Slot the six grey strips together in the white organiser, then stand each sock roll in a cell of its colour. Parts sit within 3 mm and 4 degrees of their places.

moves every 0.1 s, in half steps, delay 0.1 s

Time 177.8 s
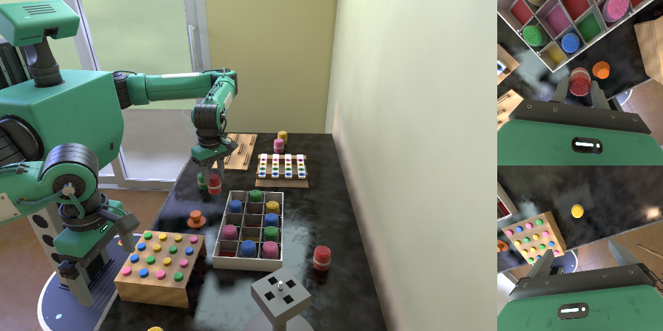C531 R432614348499600500474500403110e345573318 L468639458499600500423500436043e469587551

L583506437e504500433
L582510439e501498430
L577514442
L564516452
L546514464
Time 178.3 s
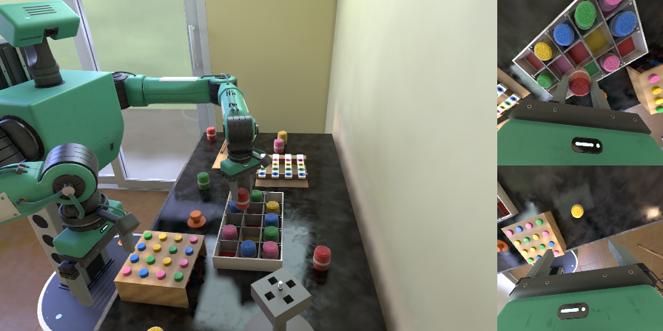C531 R432614348499600500474500403110e345573318 L490642441499600501423499436043e470587533

L528508480
L511502495
hold
hold
hold
hold
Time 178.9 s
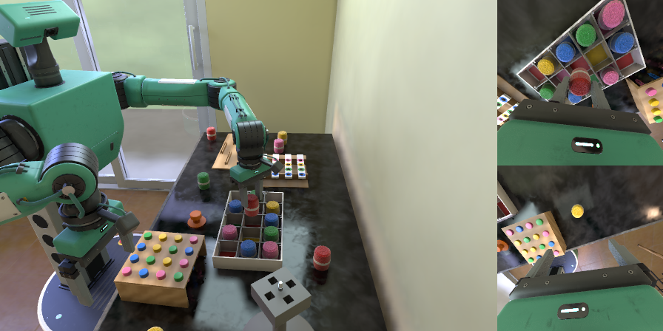C531 R432614348499600500474500403110e345573318 L496643437500600500423500436043e469588526

L498524501
L500550503
L500564503
L501562502499500498500e496530498
L498550501e496524495
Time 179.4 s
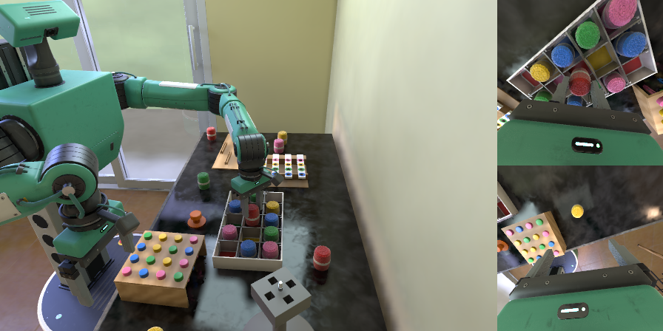C531 R432614348499600500474500403110e345573318 L496654437499600500423500436043e469594526

L498530501e498514494
L498514501
hold
hold
L498498504
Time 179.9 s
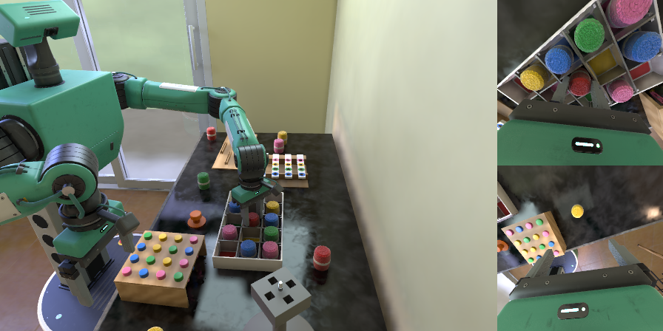C531 R432614348499600500474500403110e345573318 L496661437500600500423500436043e469597525

hold
L498496504
L498494504
hold
hold
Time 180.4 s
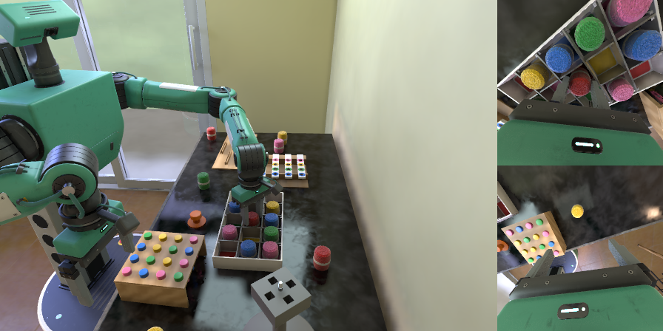C531 R432614348499600500474500403110e345573318 L496660438500600500423500436043e469597526

L500500503
L500502503
hold
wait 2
L497498502500500500510
hold
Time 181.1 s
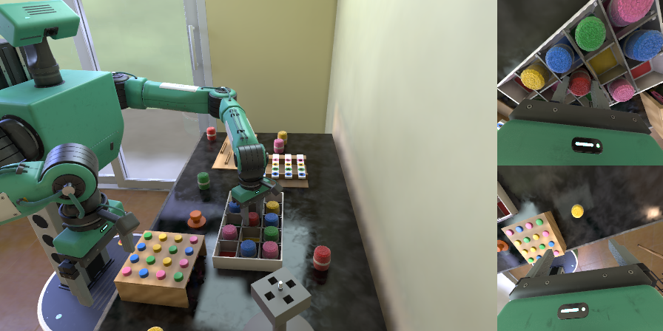C531 R432614348499600500474500403110e345573318 L496661438500600500423500436043e469597526

hold
hold
L500486503
L496464505
L491450514500500500510
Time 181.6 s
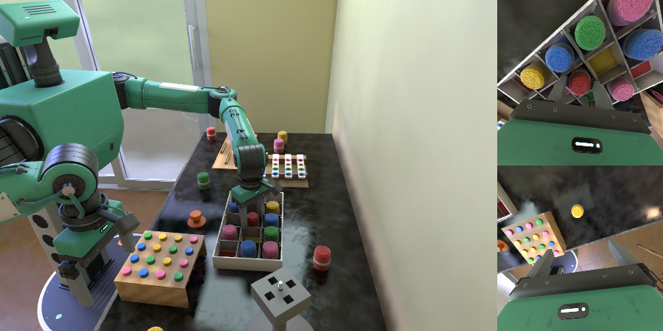C531 R432614348499600500474500403110e345573318 L496660438500600500423500436053e469596526

L480452527
L467466543
L456480562
L445492574e500496579
L438496584e496496584
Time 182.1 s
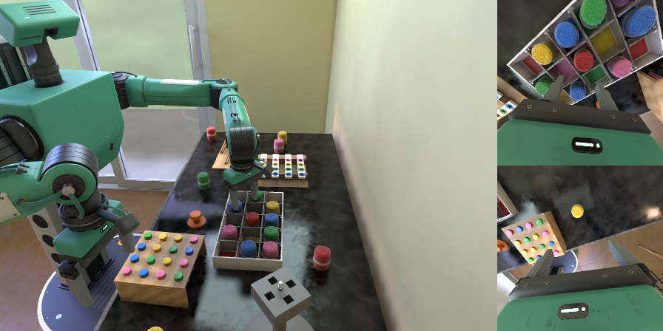C531 R432614348499600500474500403110e345573318 L489650447500600500423500436063e470592537

L436498588e492500585
L436502588e488506585
L434502590e484504583
L434502590e479502584
L436506588e475502582
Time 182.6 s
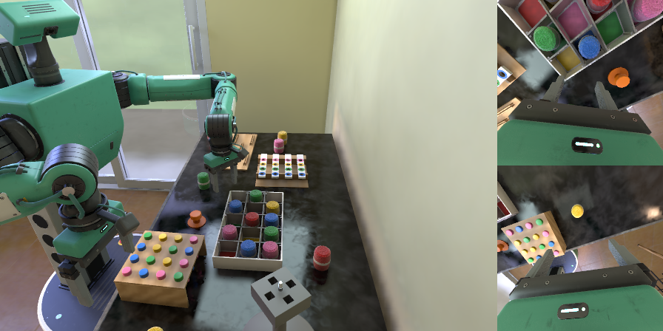C531 R432615348499600500474500403110e345573318 L472649470501600500423501436063e467592562

L436510588
L436512586
L440514581
L450514568500500503500
L463512551
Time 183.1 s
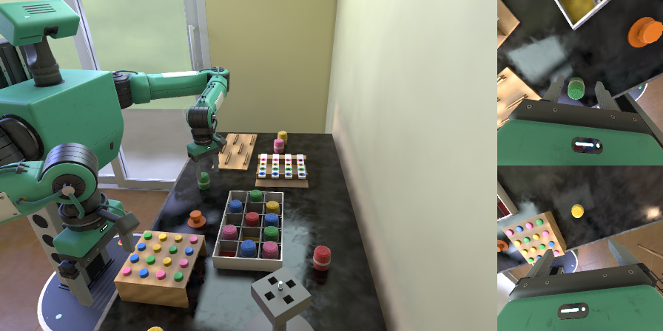C531 R432614348499600500474500403110e345573318 L454652492501600500423501436063e458593584

L478508531
hold
L497500502
hold
hold
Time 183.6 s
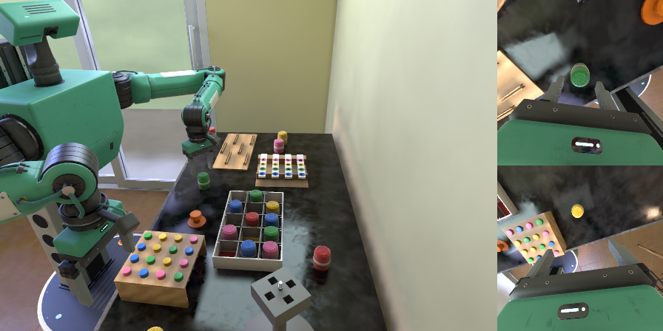C531 R432614348499600500474500403110e345573318 L449654499500600500423500436063e454594592

L500514500
L502530499
L502534499
L500528500
L500514500
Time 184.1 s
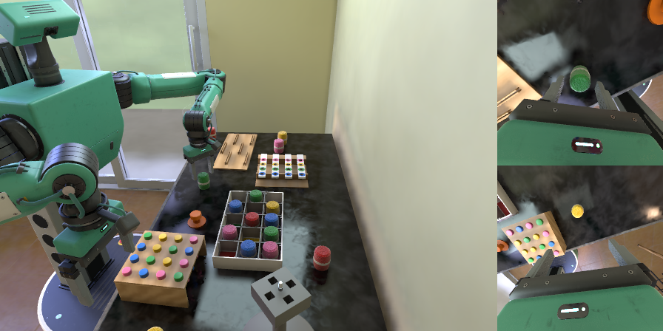C531 R432614348499600500474500403110e345573318 L449659499500600500423500436063e454597591

hold
hold
L498500501500500500475
hold
hold
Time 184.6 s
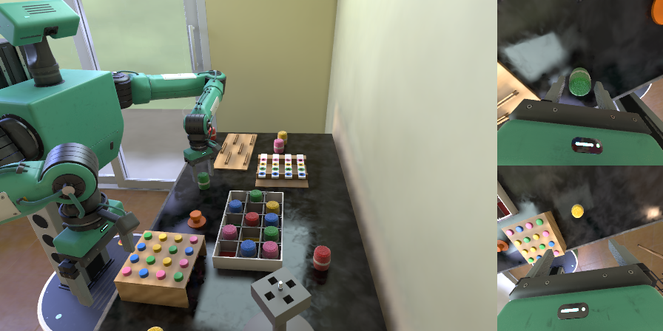C531 R432614348499600500474500403110e345573318 L449661499500600500423500436059e454598591

hold
L500494503
L500472503e503478500
L498446501e504466499
L497426500
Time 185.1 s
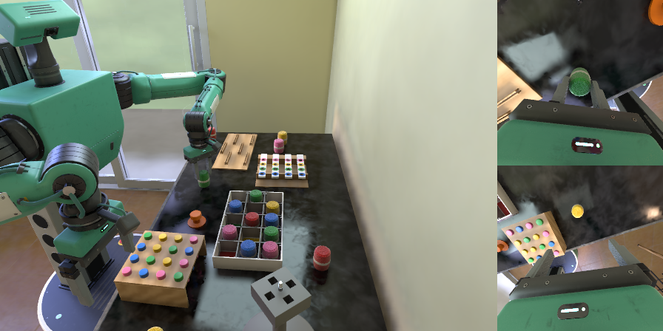C531 R432614348499600500474500403110e345573318 L449657499500600500423500436042e454596591

L501420494
L512428476
L523442454
L536466430
L544488414
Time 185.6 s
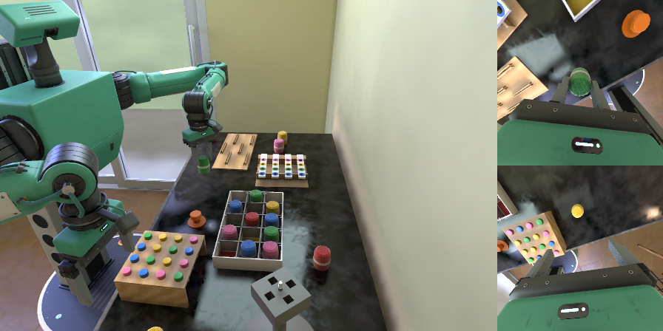C531 R432614348499600500474500403110e345573318 L453639492499600500423500436042e458587585

L545498406
L545498408
L545500408e525494405
L546502407
L546506407
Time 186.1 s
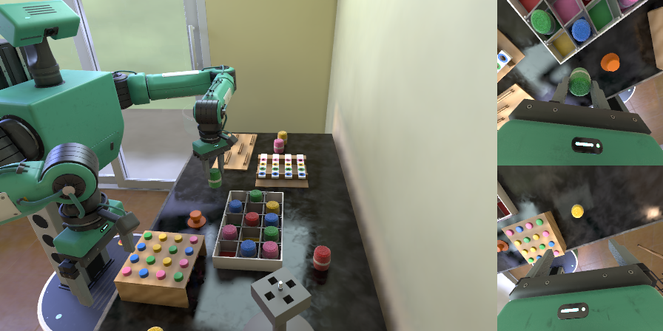C531 R432614348499600500474500403110e345573318 L465639469499600500423499436042e467586561

L548510409
L544514414499500496500
L541516421
L531514441
L522510462
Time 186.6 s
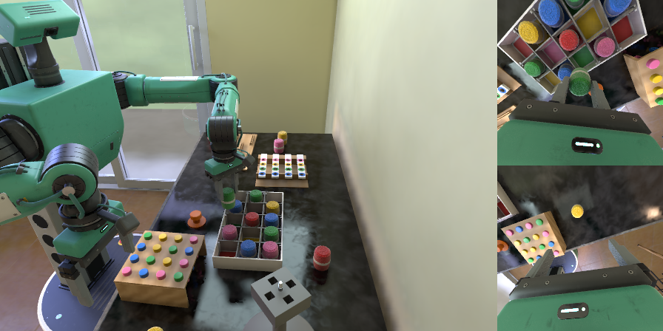C531 R432614348499600500474500403110e345573318 L478642444500600501423500436042e470587536

L512506482
hold
hold
hold
hold
L498524501e499512496
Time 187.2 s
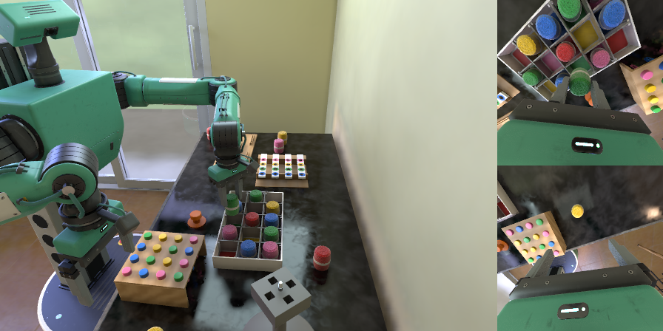C531 R432614348499600500474500403110e345573318 L481643439500600500423500436042e470588530

L498550501e499522498
L498564501e498532494
L501560502e497534500
L498546501e497528500
L498530501e498518497
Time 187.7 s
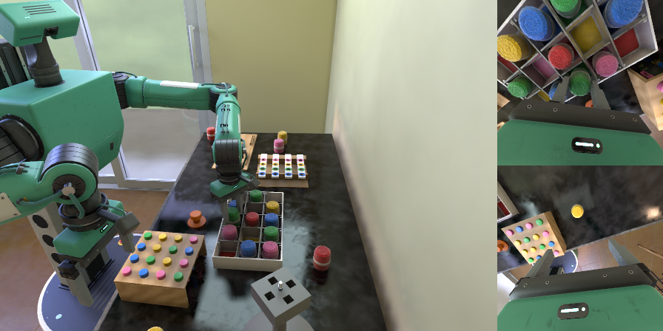C531 R432614348499600500474500403110e345573318 L481656439500600500423500436042e469594530

L498514501
hold
L500498503
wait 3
L500498503
hold
hold
L500498503500500500511
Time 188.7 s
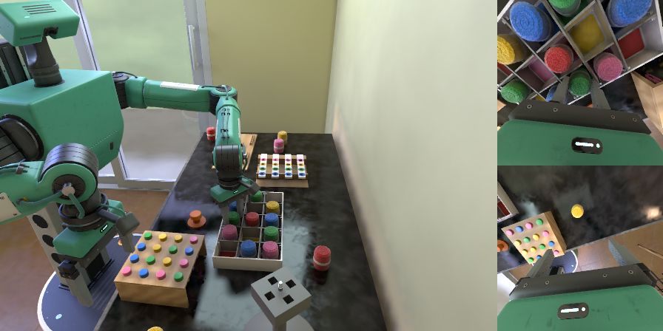C531 R432614348499600500474500403110e345573318 L481660439500600500423500436042e469597530

hold
hold
hold
L498486504
L499464506
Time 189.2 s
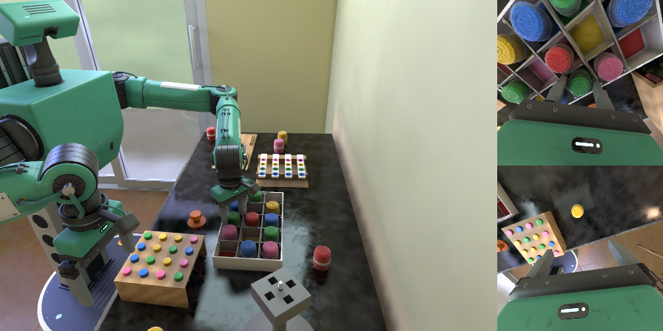C531 R432614348499600500474500403110e345573318 L481660439500600500423500436053e469597530

L503448515
L507450527
L514460544500500500510
L520476562e501486553
L526488580e499492570
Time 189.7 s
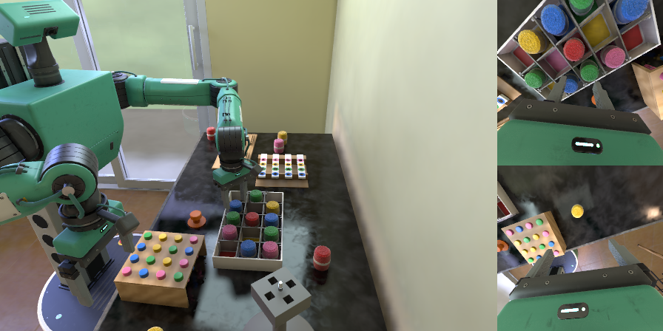C531 R432614348499600500474500403110e345573318 L484649446500600500423500436063e470591536

L531494594e495494582
L534498601e490502589
L537498602e486500587
L538498603e482498584
L535500603e478500582
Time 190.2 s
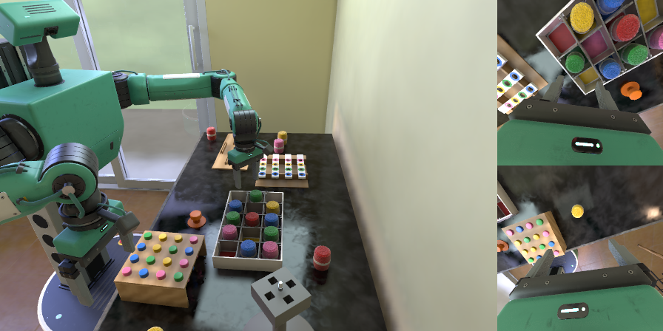C531 R432614348499600500474500403110e345573318 L492648470500600500423500436063e468590559

L535498603e476496576
L535498603500500500500
L535498603
L535500603
L535500603
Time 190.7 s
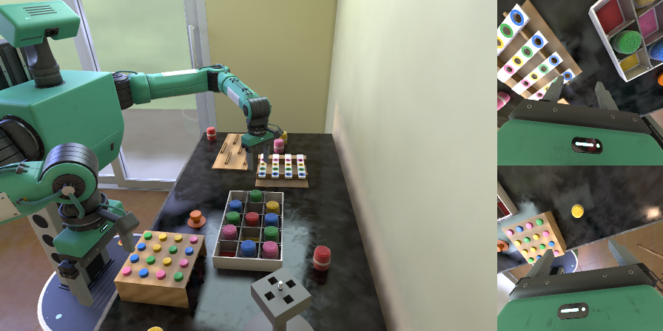C531 R432614348499600500474500403110e345573318 L502648501500600500423500436063e460590581

L537500602500500500500e468498555
L537502602e469496549
L535504603e468496548
L535506603
L535506600
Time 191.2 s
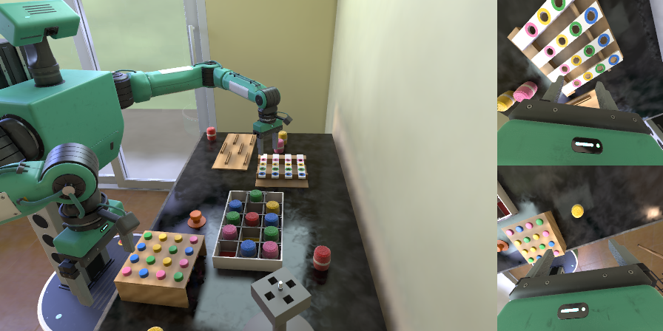C531 R432614348499600500474500403110e345573318 L512649529500600500423500437063e450589597

L535506600
L534510601
L534512599e484500519
L534512594e486498515
L527508579e488502511
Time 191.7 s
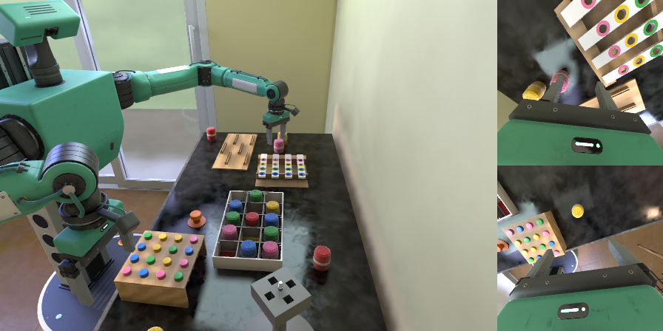C531 R432614349499600500474500403110e345573318 L520652554500600500423500437063e443590605

L519508558e494504505
Re506502501 L512504533
L503500515e502500499
hold
hold
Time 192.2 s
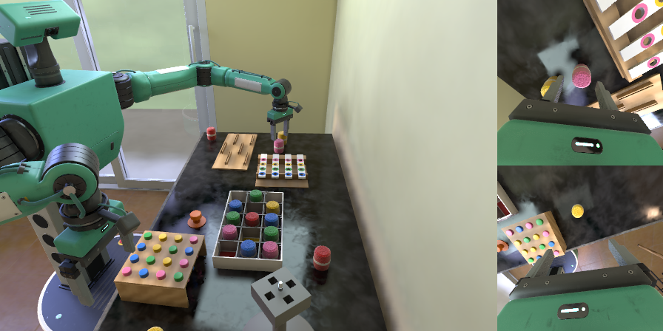C531 R432614349499600500474500403110e345573318 L525654568500600500423500437063e441591607

hold
hold
L499498498
L498498497
hold
hold
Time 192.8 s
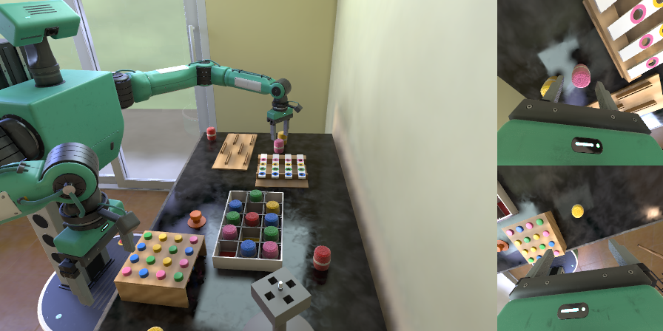C531 R432614349499600500474500403110e345573318 L525654568500600500423500436063e441590607

hold
L497514500
L497530500
L497534500
L496530501
L497516500
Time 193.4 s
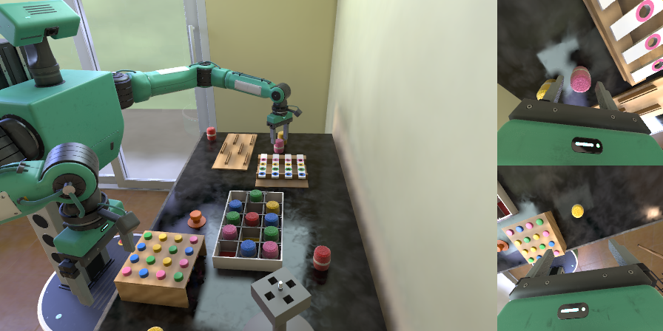C531 R432614349499600500474500403110e345573318 L524659568500600501423500436063e442592607

hold
hold
L498498501500500500475
hold
hold
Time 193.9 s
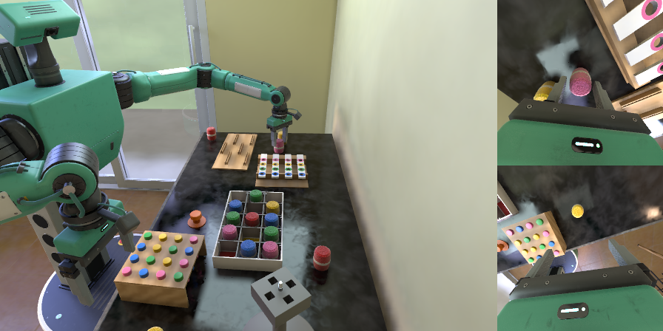C531 R432614349499600500474500403110e345573318 L524662568500600500423500436044e442593607

L497498500
L497492500
L497470500500500500495
L498442501
L497422500
L497414492
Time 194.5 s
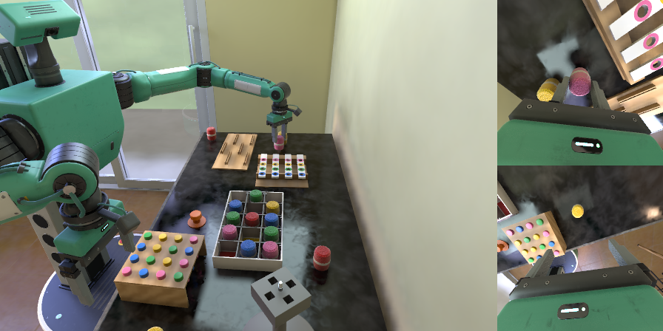C531 R432614349499600500474499403110e345573318 L524655568500600500423500437043e441591607

L493420473e508472494
L486436451e512476486
L478460425e519486479
L474484406e525498472
L472496397e530502466
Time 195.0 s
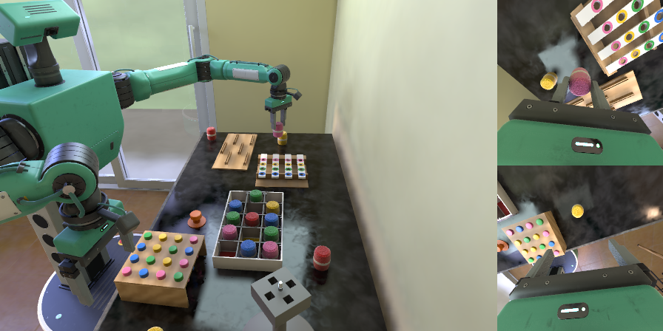C531 R432614349499600500474499403110e345573318 L522637557500600500423500436043e443585606

L472498392e532500459
L470498393e533498457
L470498393e537498449
L471498395
L471498395
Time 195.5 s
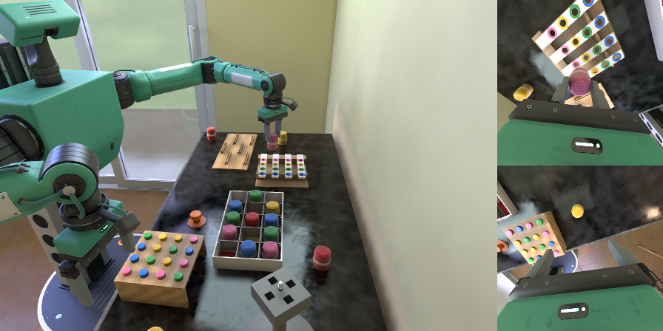C531 R432614348499600500474500403110e345573318 L515637528500600501423500436043e452585595

L472498397
L471500395e535496433
L472502397
L472502397
L471506395
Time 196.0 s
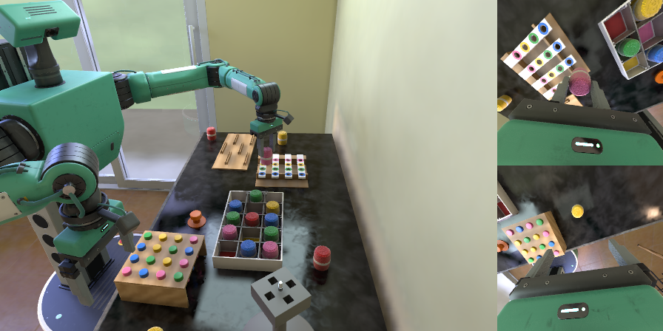C531 R432614348499600500474500403110e345573318 L508637498500600500423500436043e461584578

L473506398
L473510398e522502415
L472512397e520504412
L473514401e516508412
L476516412e510508419
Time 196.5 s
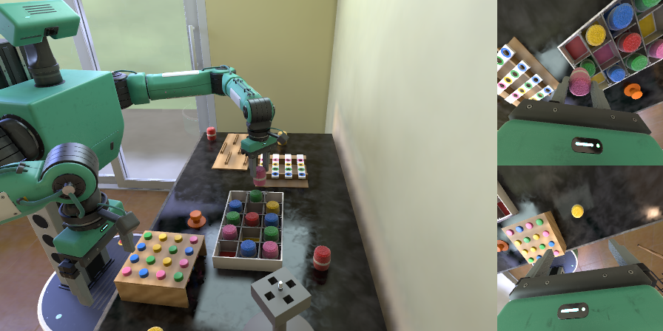C531 R432614348499600500474500403110e345573318 L501640469500600500423500436043e468586555

L481512432
L486506453
L493502480
hold
L498498501
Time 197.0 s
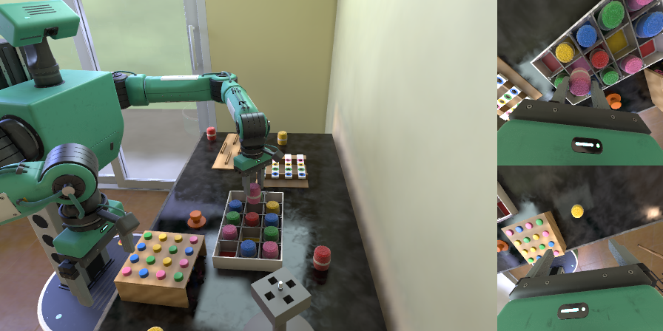C531 R432614348499600500474500403110e345573318 L497643452500600500423500436043e470587540

hold
L498502501
L498524504
L498548504
L498562504
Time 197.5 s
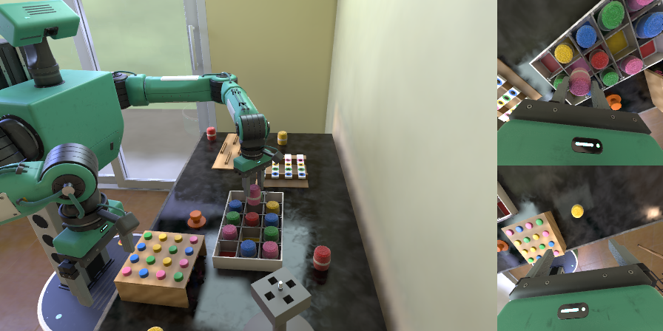C531 R432614348499600500474500403110e345573318 L497646452500600500423500436043e470589540

L500564503
L500548503
L498530501e500512493
L498514501
L500502503
